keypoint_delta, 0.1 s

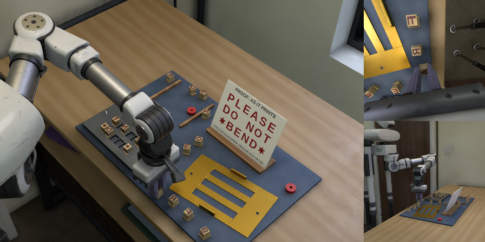R -59 998 743, 0 100 0, -64 0 -77, 16. Base. Camera 1036, 0 72 70, 100 0 0

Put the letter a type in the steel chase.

R497474510490500488510500512 B500500500
